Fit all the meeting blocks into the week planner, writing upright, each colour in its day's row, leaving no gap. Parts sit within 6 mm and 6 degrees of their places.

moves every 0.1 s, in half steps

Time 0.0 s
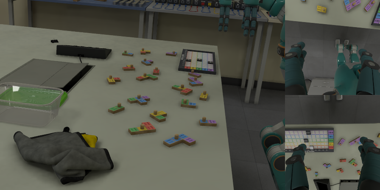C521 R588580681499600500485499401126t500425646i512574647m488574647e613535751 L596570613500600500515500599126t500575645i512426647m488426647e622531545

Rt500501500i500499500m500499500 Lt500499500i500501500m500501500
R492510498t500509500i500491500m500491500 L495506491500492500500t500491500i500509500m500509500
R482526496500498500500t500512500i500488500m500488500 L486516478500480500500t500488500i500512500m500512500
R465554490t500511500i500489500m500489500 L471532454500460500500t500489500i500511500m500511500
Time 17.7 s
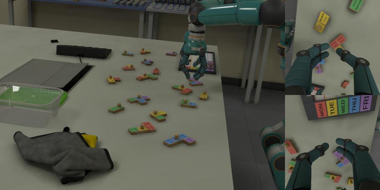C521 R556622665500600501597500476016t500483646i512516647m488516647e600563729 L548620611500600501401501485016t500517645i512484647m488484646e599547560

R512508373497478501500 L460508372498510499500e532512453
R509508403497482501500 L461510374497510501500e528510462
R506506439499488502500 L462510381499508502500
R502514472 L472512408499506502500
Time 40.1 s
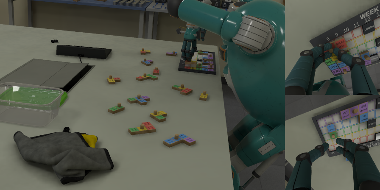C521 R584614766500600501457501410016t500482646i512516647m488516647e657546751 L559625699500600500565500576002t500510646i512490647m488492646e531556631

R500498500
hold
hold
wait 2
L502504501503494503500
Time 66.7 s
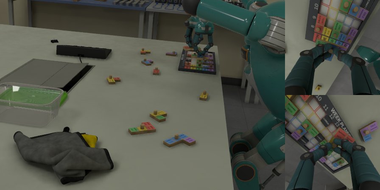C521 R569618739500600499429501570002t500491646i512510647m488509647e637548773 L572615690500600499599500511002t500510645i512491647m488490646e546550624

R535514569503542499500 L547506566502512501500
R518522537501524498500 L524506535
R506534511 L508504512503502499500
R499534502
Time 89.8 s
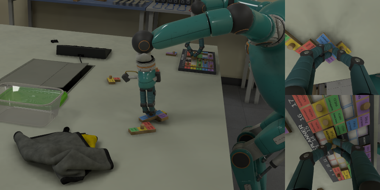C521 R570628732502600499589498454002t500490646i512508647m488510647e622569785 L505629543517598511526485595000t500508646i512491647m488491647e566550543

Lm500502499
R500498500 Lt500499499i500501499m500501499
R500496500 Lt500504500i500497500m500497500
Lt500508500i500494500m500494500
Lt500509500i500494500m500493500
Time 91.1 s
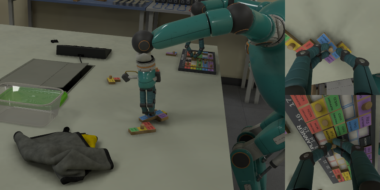C521 R570630732502600499589498454002t500490646i512508647m488510647e622570785 L505629543517598511526485595016t500517646i512484647m488484647e566550543

hold
Lt500499500i500501500m500501500
Rt500501499i500500499 L500504500t500495500i500505500m500505500
R503500499t500498500i500503500m500502500 L503508499
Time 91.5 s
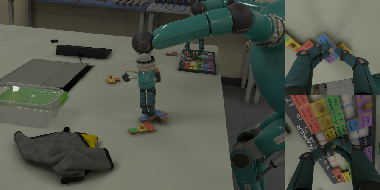C521 R570630732502600499589498454002t500490645i512509647m488510647e622570785 L505629543517598511526485595011t500514646i512486647m488486647e566550543

Rt500494500i500507500m500505500 L503508499t500495500i500505500m500506500
Rt500493500i500507500m500506500 Lt500495500i500505500m500506500
R500498500i500506500m500506500 Lt500495500i500505500m500506500
R500492500i500503500m500503500 Lt500499500i500506500m500506500
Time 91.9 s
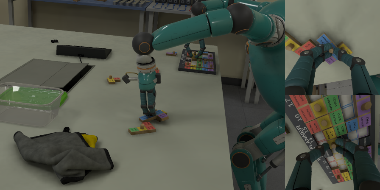C521 R570630732502600499589498454014t500484645i512515647m488515647e622570785 L505630543517598511526485595003t500510646i512490647m488491647e566550543

R500472500 Lt500498499i500502499m500502499
R499456502500502500500 L500496500
R498468508500516500500 L500470500m500500499
R499488517501536498500 L501444503m500500499
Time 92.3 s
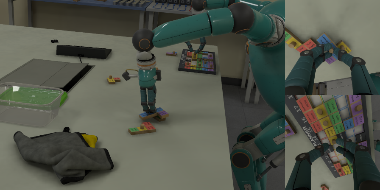C521 R570623734502600499584498447016t500483645i512516647m488516647e623567786 L505626543517598511526485595002t500510646i512490647m488492647e567550542

R499496530501564498500 L506454520499498502500
R499496541503590499500 L513476543497494501500
R498496547503602499500e529488513 L523488579498490499500
R498496547503602499500e526482510 L531490609497486501500
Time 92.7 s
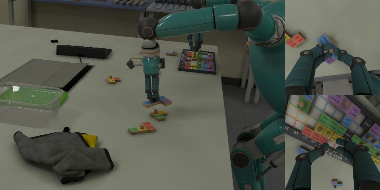C521 R570622743502600498533498405016t500483645i512516647m488516647e627565788 L509620556516598510521486597002t500510646i512490647m488491647e572547540

R498496547503602499500 L536490622496484500500e517496492
R500498548503604499500 L538492623496484500500
R500498548503604499500 L540496624497484501500
R498492547503602499500e523488508 L539494621497484501500
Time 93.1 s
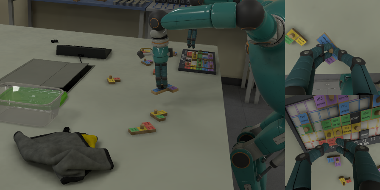C521 R569621753501600499457499410016t500483645i512516647m488516647e633564790 L517618583513599509509490599002t500510646i512490647m488491647e573546540

R499496546503602499500e522486506 L539496621497484501500e471504515
R496494547503604499500e519488507 L541496622497484501500
R495494548502604501500 L541496622497484501500e453504527
R501498547503602499500 L543498621497484501500
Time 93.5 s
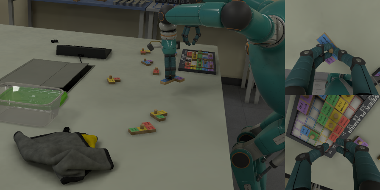C521 R569620764500600499406500467016t500483645i512516647m488516647e637561791 L526617610511599507498493600002t500510646i512490647m488491647e565548544

R498494547503602499500 L542496620497482501500
R498500547501604498500 L544500619497482501500
R498496547502604501500 L544498619497484503500e426510574
R499496546502602501500 L546498620497484501500e425510587
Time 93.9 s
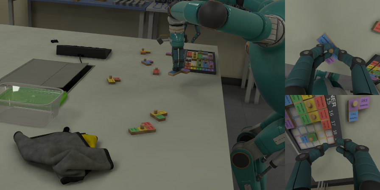C521 R569619774500600499410501543016t500483645i512516647m488516647e640560792 L536617636509599505486496599002t500510646i512490647m488491647e550551557

R498494547503602499500 L546498620499484502500e429512597
R498494547503604499500 L547500618499482502500e436512607
R499496546502604501500 L547500618497482501500e443508624
R498496547502602501500 L549498619497484501500e454504629
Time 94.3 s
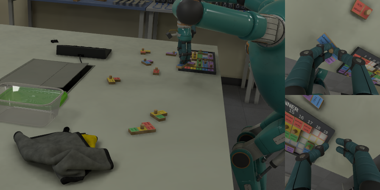C521 R568618785500600500467500594016t500483645i512516647m488516647e642559792 L547617662508600504474498597002t500510646i512490647m488491647e535553582

R498496547503602499500 L551500618498484504500e468500633
R498496547503604499500 L551500618498484504500e481498637
R498496547502604501500 L552500616499484502500e494500634
R499496546502598501500 L552502616499484502500e507500633
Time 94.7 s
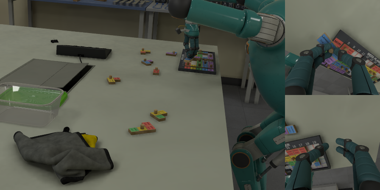C521 R568617794500600500534500594016t500483645i512516647m488516647e642559792 L557617685505600503464499593002t500510646i512490647m488491647e530553612

R499496535500574500500 L554502617499484502500
R499498522500548500500 L554502617498484504500
R500498509502524501500 L555502615498484504500
R499500502 L558502614499484502500
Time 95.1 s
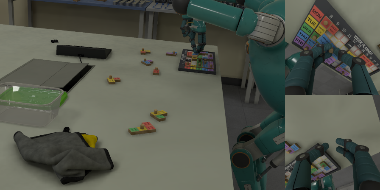C521 R568617799500600500569500572016t500483645i512516647m488516647e642559792 L571618714503600501451500587002t500510646i512490647m488491647e537553641

R500500500500500500500 L559504615499484502500
L558504614500484504500
L558506614500484504500
L556508609501486503500
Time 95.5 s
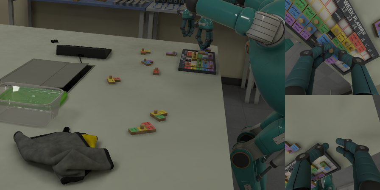C521 R568617799500600500569500573016t500483645i512516647m488516647e642559792 L584619739501600500441501581002t500510646i512490647m488491647e554555666

L543510584501490503500
L529512553502494501500
L512522526
L501532507
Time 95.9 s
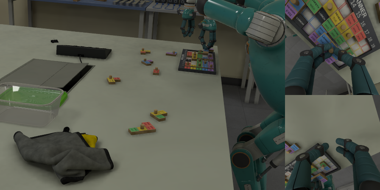C521 R568617799500600500569500573016t500483645i512516647m488516647e642559792 L589623749500600500438500578002t500510646i512490647m488491647e568559677

L499524502
L500508500
hold
hold
hold
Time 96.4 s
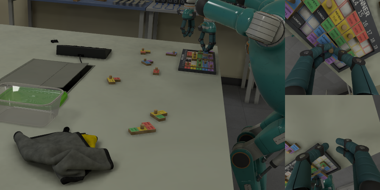C521 R568617799500600500569500573016t500483645i512516647m488516647e642559792 L589625749500600500438500578002t500510646i512490647m488491647e567560677

hold
L499500502
L499502506
L502506510502500501500
L503506508
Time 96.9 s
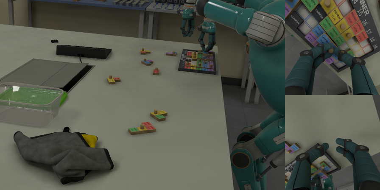C521 R568617799500600500569500573016t500483645i512516647m488516647e642559792 L589626750500600501438499578002t500510646i512490647m488491647e568561678

L501508503
L500508500
L500508500
L502508501
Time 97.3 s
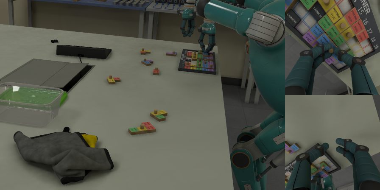C521 R568617799500600500569500573016t500483645i512516647m488516647e642559792 L589627751500600501438499578002t500510646i512490647m488491647e568562678

L500510500
L500510500
L500510500
L501508498
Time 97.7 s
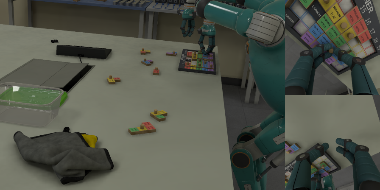C521 R568617799500600500569500573016t500483645i512516647m488516647e642559792 L589629751500600501438499578002t500510646i512490647m488491647e569563678

hold
hold
hold
R498500495 L500500500i500501499
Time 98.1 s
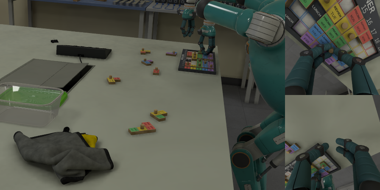C521 R568617799500600500569500573016t500483645i512516647m488516647e642559792 L589630750500600501438499578002t500510646i512490647m488491647e568563678

R497500488500498500500 Lt500499500i500501500m500501500
R496500485500496500500 Lt500501500i500499500m500499500
R496500485500494500500 Lt500503500i500497500m500497500
R497500488500494500500 L500498500t500504500i500496500m500496500
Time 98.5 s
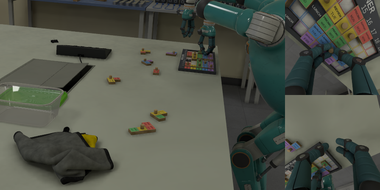C521 R567617797500600500567500574016t500483645i512516647m488516647e641559792 L589630750500600501438499578004t500511646i512490647m488491647e568563678

R497498488500496500500 L500492500t500506500i500494500m500493500
R496498485500496500500 L500468500
R496500485500496500500 L498448499i500497500
R498500486500496500500 L484456492i500499500
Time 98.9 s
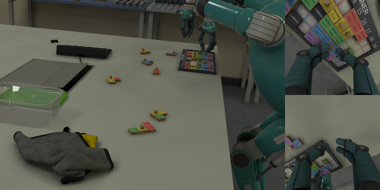C521 R566617793500600500564500577016t500483645i512516647m488516647e641559792 L589624750500600501438499578016t500517646i512484647m488484647e568560678

R497500488500496500500 L461476480
R495500487500496500500 L428488465
R495500482500494500500 L401492452500498500500
R495500473500492500500 L388496447500496500500
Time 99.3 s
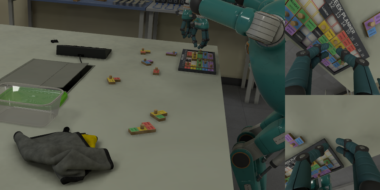C521 R566617790500600501561499579016t500483645i512516647m488516647e640559792 L574620743500600502437498578016t500517646i512484647m488484647e557557669

R491500458500486500500 L388498447498496499500
R482500428500476500500 L389500445
R476500399500468500500 L389500445498498499500
R473500386500466500500e448498483 L387502444500496500500
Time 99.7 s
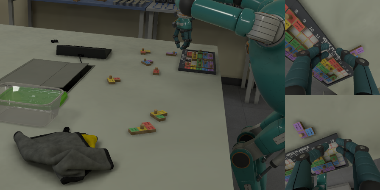C521 R562617775500600501547499588016t500483645i512516647m488516647e635560790 L550619731500600501436499577016t500517646i512484647m488484647e545557656

R472500384498464499500 L388504447500496500500e466498449
R472500384498464499500 L388506447
R473500386500464500500 L388506447499498502500
R473500386500464500500 L388510447497496501500
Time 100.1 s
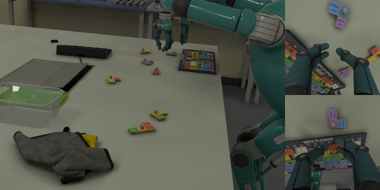C521 R556617753500600501525499597016t500483645i512516647m488516647e621560784 L528620721500600501434499575016t500517646i512484647m488484647e538558645

R474500389498466499500 L394512449
R479500416497474501500 L419514461500498500500
R487500448499482502500e468494474 L448516474
R496500476e484492486 L476520489
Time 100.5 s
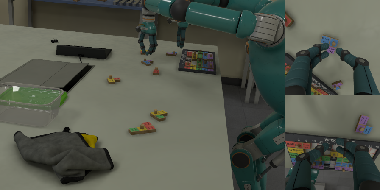C521 R551617732500600501502499600016t500483645i512516647m488516647e610561776 L508623711501600500433500574016t500517646i512484647m488484647e536561642

L495522497
L502518501
hold
hold
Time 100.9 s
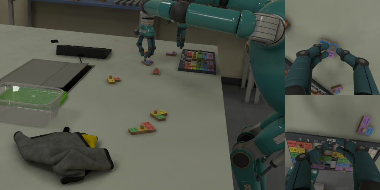C521 R551617730499600500500500600016t500483645i512516647m488516647e609561776 L506627710500600500433500574016t500517646i512484647m488484647e536563642

hold
hold
R497500516500506500500 L499504506
R492500536500514500500 L499508511
R487500567500524500500 L502512510
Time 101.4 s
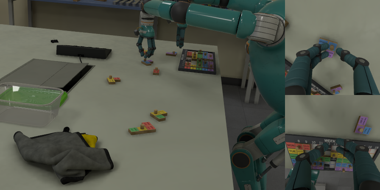C521 R550617734499600500505500600016t500483645i512516647m488516647e611561777 L506628712500600500433500574016t500517646i512484647m488484647e537564643

R484500592500532500500 L500514504t500495500i500505500m500504500
R482500602500536500500 L500514500t500494500i500506500m500505500
R482502602500538500500 L500512500t500494500m500505500
R482500602500538500500 L500512500t500494500i500506500m500505500
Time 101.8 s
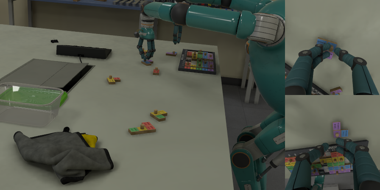C521 R547617755500600500531500595016t500483645i512516647m488516647e616561781 L506631712500600500433500574007t500512646i512488647m488488647e537565644

R484500598500536500500 L500510500t500494500i500506500m500505500
R487500576500526500500 L500506500t500496500i500506500m500505500
R492500547503516499500 Lt500497498i500502499m500502499
R494500522503508499500
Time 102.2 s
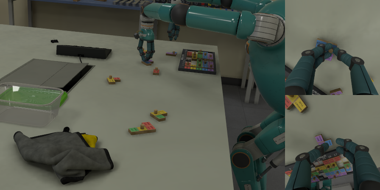C521 R544617771500600499549500587016t500483645i512516647m488516647e617562782 L506632712500600500433500574001t500509647i512492648m488490647e537566644

hold
hold
L500496500
L500474500
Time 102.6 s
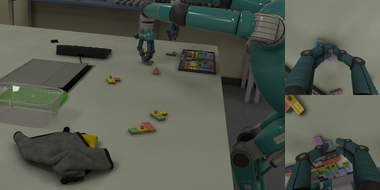C521 R544617772500600500551499586016t500483645i512516647m488516647e617562782 L506632712500600500433500574002t500509645i512491647m488490647e537566644

L503450499
L521450503500504500500
L543464511500510500500
L579474519498520499500
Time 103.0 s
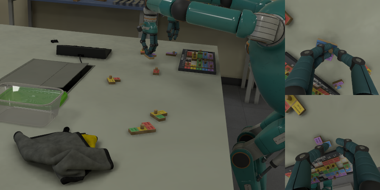C521 R544617772500600500551499586016t500483645i512516647m488516647e617562782 L511622713500600500435500576002t500509645i512491647m488490647e537560643

L609474526500526500500
L623478530500530500500
L625484531500530500500
L627490530498530499500
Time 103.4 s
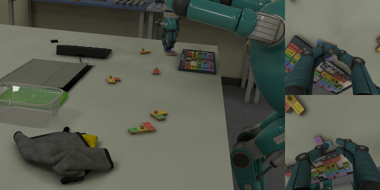C521 R544617772500600500551499586016t500483645i512516647m488516647e617562782 L536618719499600500453499588002t500509645i512491647m488490647e538556644

L625494529498530499500
L625496531501530498500
L625500531501530498500
L625504531500530500500
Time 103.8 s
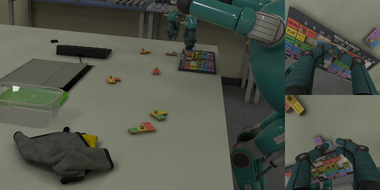C521 R544617772500600500551499586016t500483645i512516647m488516647e617562782 L561617725500600500472500596002t500509645i512491647m488490647e544554653

L619510528500530500500
L592518520501522498500
L558524513501514498500
L525534507
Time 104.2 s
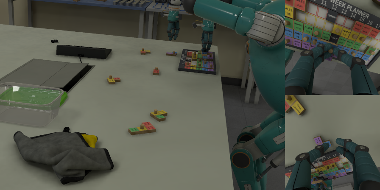C521 R544617772500600500551499586016t500483645i512516647m488516647e617562782 L584620730500600500492500600002t500509645i512491647m488490647e551556663

L505540503500502500500
L500528500
hold
hold
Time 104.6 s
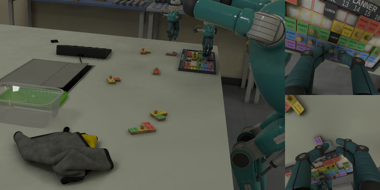C521 R544617772500600500551499586016t500483645i512516647m488516647e617562782 L585626730500600500493500600002t500509645i512491647m488490647e551559664

hold
hold
L500500500498500499500
L500500500494500499500
L502502501490498498500
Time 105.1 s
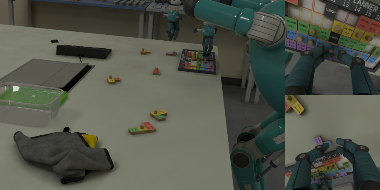C521 R544617772500600500551499586016t500483645i512516647m488516647e617562782 L585626730500600497492503600002t500509645i512491647m488490647e552559665

L500502500492498498500
L500504500496500498500
L500506500
L500508500
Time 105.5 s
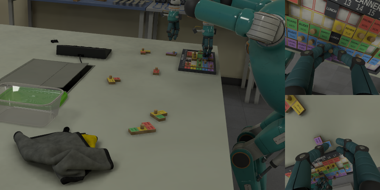C521 R544617772500600500551499586016t500483645i512516647m488516647e617562782 L585627730501600495492506600002t500509645i512491647m488490647e553560666

L500508500
L500510500
L500510500
L500510500
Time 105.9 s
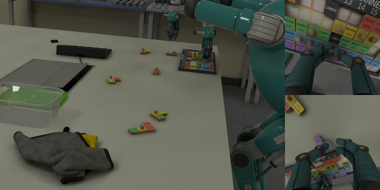C521 R544617772500600500551499586016t500483645i512516647m488516647e617562782 L585629730501600495492506600002t500509645i512491647m488490647e553561666

hold
hold
hold
L500500500t500499499i500501499m500501499
Lt500502500i500498500m500498500
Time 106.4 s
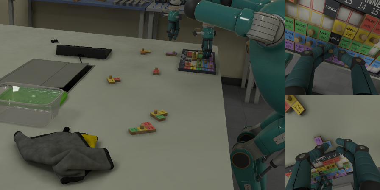C521 R544617772500600500551499586016t500483645i512516647m488516647e617562782 L585630730501600495492505600002t500510645i512491647m488490646e553562666

Lt500506500i500494500m500495500
Lt500507500i500493500m500494500
Lt500506500i500494500
hold
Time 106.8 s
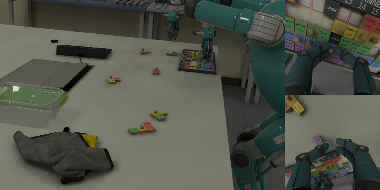C521 R544617772500600500551499586016t500483645i512516647m488516647e617562782 L585630730501600495492505600015t500516645i512485647m488484646e553562666

Li500499500m500499500
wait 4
L500498500e499490497
Re500494500 L500480500
L501456498
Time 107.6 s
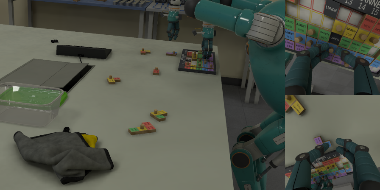C521 R544617772501600500551499586016t500483645i512516647m488516647e617562782 L585629730501600495492505600016t500517645i512484647m488484646e553560666

R500498496 L493450492500494500500
R498502490 L476470480500486500500
R496502485500498500500 L449486461501470503500
R494502484 L421492437501452503500
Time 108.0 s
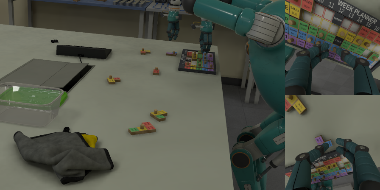C521 R543617771500600500551499586016t500483645i512516647m488516647e617561782 L580621726501600495480505598016t500517645i512484647m488484646e549555660

R494500484500498500500 L403494423501440503500
R494500484 L401496419499436502500
R495502478500498500500 L400498421498436504500
R492504465500496500500 L400498421500438504500
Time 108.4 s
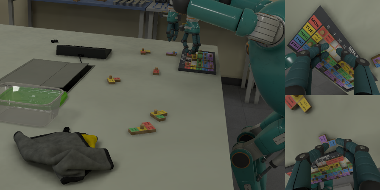C521 R542617767500600501549499587016t500483645i512516647m488516647e615562780 L558620709501600496437504578016t500517645i512484647m488484646e536553639

R483504437500492500500 L400498421501438503500
R473506402500488500500e457498465 L401500419499438502500
R467508379500486500500 L401500419499438502500
R466508372499484502500 L400500421501438503500
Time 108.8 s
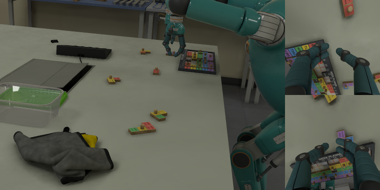C521 R536618747500600501542499591016t500483645i512516647m488516647e606562773 L536619691501600497409502540016t500517645i512484647m488484646e531551619

R468512373498484499500 L401506419501438503500
R465508374500484500500 L400500421501438503500
R465508374500484500500e440502420 L400502421499436502500
R467508375500486500500e445500413 L402502420499438502500e506496448
